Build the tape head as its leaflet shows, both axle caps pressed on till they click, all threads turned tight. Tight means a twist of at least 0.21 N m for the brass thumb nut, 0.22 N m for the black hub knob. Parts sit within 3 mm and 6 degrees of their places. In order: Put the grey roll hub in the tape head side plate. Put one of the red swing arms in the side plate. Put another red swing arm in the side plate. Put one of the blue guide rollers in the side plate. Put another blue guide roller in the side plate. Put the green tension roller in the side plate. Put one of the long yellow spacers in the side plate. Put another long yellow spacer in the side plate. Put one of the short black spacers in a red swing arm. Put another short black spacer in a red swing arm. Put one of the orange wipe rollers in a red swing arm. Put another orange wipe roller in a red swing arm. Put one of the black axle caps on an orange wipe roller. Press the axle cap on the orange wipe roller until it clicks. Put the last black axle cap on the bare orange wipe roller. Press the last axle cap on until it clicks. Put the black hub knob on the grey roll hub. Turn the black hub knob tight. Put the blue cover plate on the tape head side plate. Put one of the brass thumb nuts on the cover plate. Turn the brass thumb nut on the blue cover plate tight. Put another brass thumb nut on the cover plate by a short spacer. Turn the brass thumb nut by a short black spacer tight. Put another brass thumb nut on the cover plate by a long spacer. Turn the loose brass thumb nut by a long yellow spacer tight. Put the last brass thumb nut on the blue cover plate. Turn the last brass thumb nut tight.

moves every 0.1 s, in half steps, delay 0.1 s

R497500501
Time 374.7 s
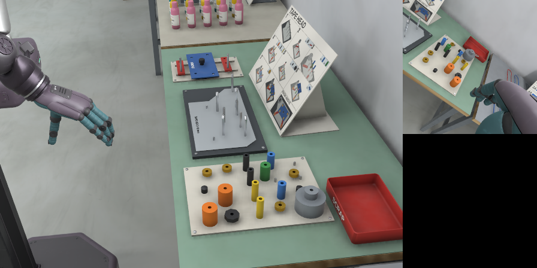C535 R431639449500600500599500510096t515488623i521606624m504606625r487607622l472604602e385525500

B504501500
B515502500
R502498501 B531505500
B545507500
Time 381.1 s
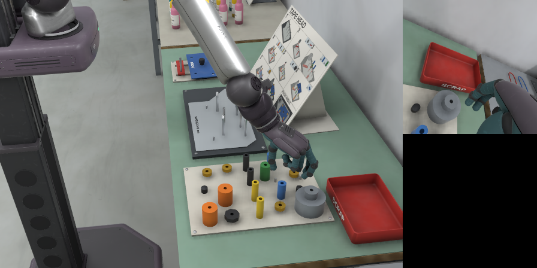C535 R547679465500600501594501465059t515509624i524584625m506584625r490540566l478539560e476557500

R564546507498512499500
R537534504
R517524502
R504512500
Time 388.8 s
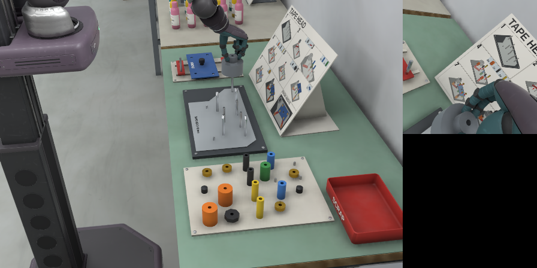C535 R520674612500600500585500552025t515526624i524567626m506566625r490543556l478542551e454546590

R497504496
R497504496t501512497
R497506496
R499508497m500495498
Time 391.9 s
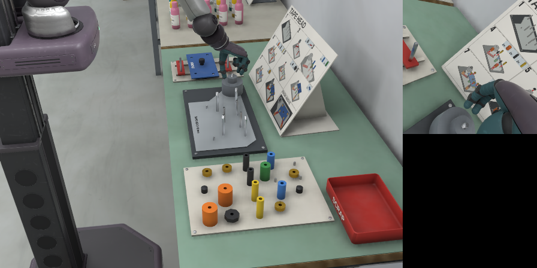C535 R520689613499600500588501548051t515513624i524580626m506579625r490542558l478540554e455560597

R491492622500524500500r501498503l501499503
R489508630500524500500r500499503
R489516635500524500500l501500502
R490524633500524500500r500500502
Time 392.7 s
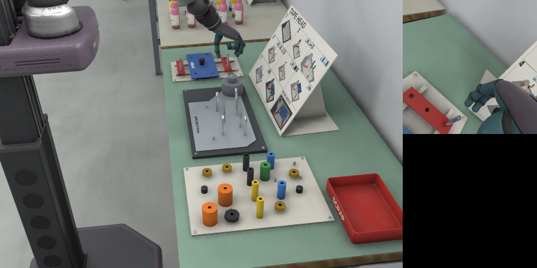C535 R517691654499600500597501522054t515512624i524581625m506581625r490540566l479539560e438577613

R491540572501516498500
R493532542
R494524520
R498514504
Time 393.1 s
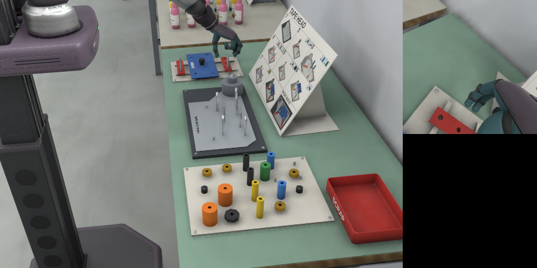C535 R516698669500600500599500512054t515512624i524581625m506581625r490540566l478539560e437593614

R498506499
hold
hold
hold
R497512496500502500500t500505500i500495500m500495500
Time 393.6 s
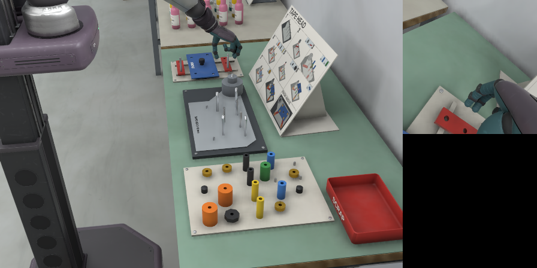C535 R516700669500600500599500512054t515512624i524581625m506581625r490540566l478539560e438596613

R497526494
R497534494t500505500i500495500m500495500
R497530494t500504500i500495500m500495500
R497520496t500504500
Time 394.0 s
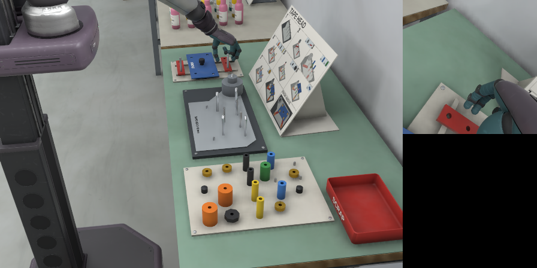C535 R516704669500600500599500511045t515517624i524577625m506576625r490540566l478539560e438600612

R497512496t500499500i500499500m500500501
Rt500505499i499497499m500498499r500500499l501500499
Rt500502500i500499500m500499500r500500501
Rt500505499i500497499m500497499r500500499
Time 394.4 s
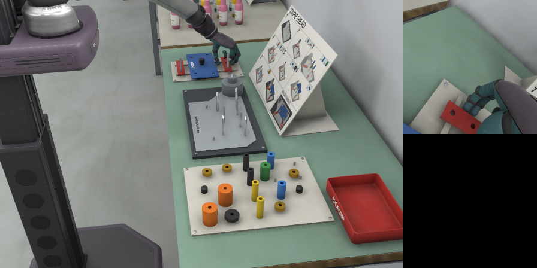C535 R516707669500600500599500511039t515519624i524573625m506574625r490540566l479539560e438603612

Rt500509499i500495500m500495499r500500498l500500498
Rt500499500i500501500m500501500r500501500l500500501
Ri500502501m500502501r500500501l500500501
R498496499t500501501i500496500m500497501
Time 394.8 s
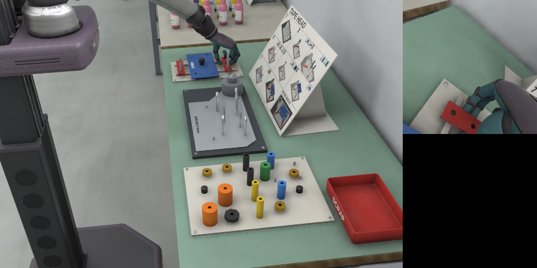C535 R516707669500600500599500511028t515526623i524569625m506569624r490540564l479539558e438603612

Rt500508500i500490500m500490500
Rt501512498i499494499m500494498r500500499l500500499
Rt502524493i498490497m499490496r500500497l500500497
Rt503533487i498486495m499487494l501500497
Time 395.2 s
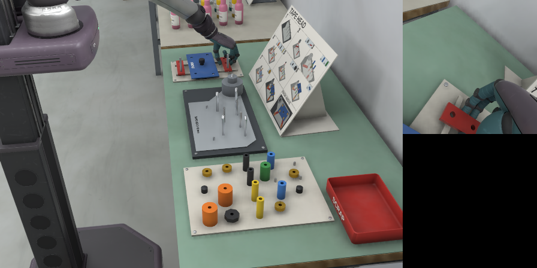C535 R516707669500600500599500511025t515526624i524566626m506566625r490540566l479539559e438603612

Rt503531488i498485495m499486494r500500497
Rt503531487i498483494m500484493r500500497l501501497
hold
Rt503530488m500484494r500500497l500500498
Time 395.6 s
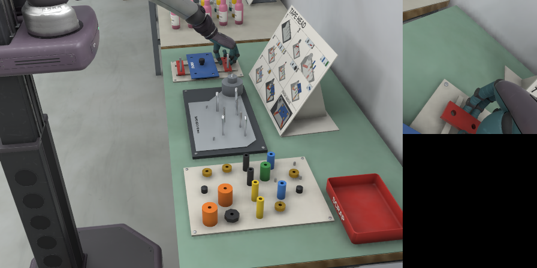C535 R516707669500600500599500511022t515529624i523566625m506566625r490540562l479539556e438603612

Rt503529488m499485494r500500497l500500498
Rt503528489i498484495l500500498
Rt502528489i498485495m499486494r500501498l500501498
R499490497t502527490m499486495
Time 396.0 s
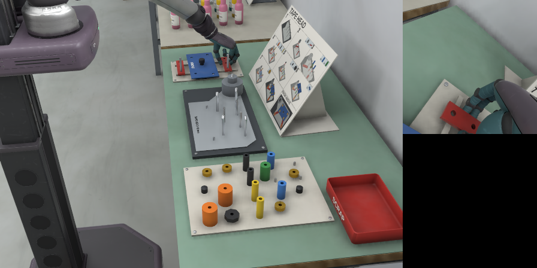C535 R516707669500600500599500511022t515529624i523566625m506566625r491540558l479540553e438603612

R499478497t502526490i499485496m499487495r499501499l500501499
R498460492500502500500r499501499l500501499
R494442481500506500500
R494430456500514500500t502525491i498486496r500501499l500501499
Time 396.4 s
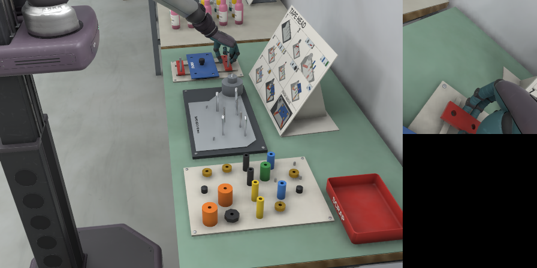C535 R516705669500600500599500511022t515529624i524566625m506566625r490541557l479541552e438600612

R492430423500520500500t502524491m500487495r500502499
R489438394500524500500t502524492i498487496
R487448377500526500500t502523492m500488495
R486456370500528500500
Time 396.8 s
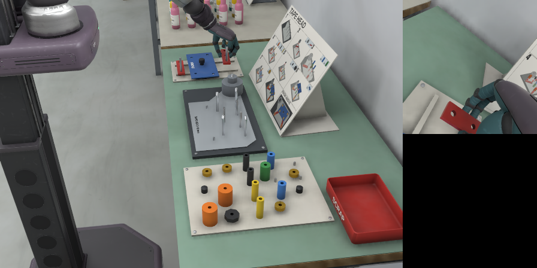C535 R515694659500600500600500501022t515529624i524566625m506566625r490543556l478542551e433584616

R486464365500528500500
R486470365497528501500
R486474365497528501500t502522492i498488496
R486476365498528499500m499489496
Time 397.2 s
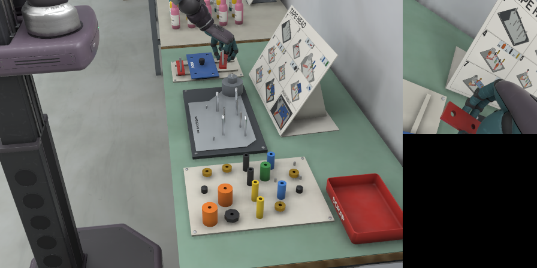C535 R513688637500600501599500485022t515529624i524566625m507566625r490543556l478542551e427572616

R486480365500528500500
R487482364500526500500t502524492m499488495
R487484364500526500500t502525491i499487496
R485486363499528502500
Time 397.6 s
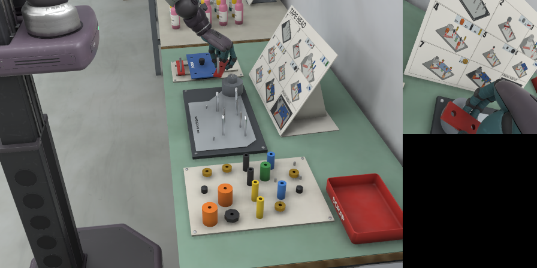C535 R511684614500600501595500469022t515529624i523566625m506566625r490543556l478542551e426566615

R484486364499528502500
R486488365500528500500t503525491
R487490364498526499500
R485494363498528499500
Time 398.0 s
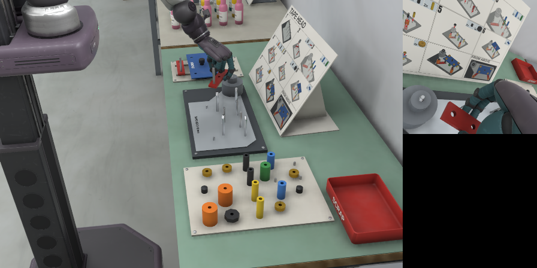C535 R508682592500600501589500455022t515529624i524566625m506566625r490543556l478542551e429562613

R485494363497528501500
R484496364500528500500
R487498364500526500500
R485502367500528500500
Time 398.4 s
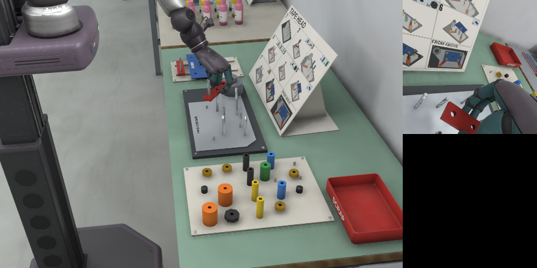C535 R506682569500600500581500441022t515529624i524566625m506566625r490543556l478542551e435560610

R486504374500528500500
R487510393500526500500
R490514413500520500500
R492516439498514499500
